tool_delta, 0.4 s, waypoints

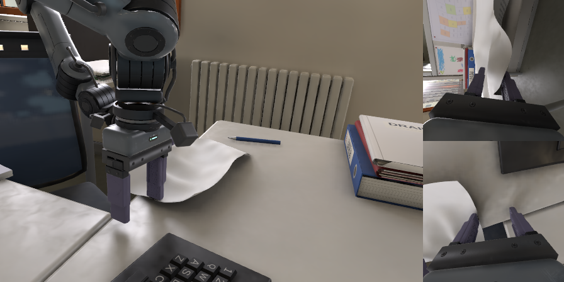R -92 269 420, -1 100 -3, -48 -3 -88, 69. L -74 273 644, 85 34 -40, -30 94 15, 38. Base. Camera 291, 3 36 93, 100 -7 0

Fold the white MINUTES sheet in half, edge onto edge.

R500500510499499502500 L500499501500500500474
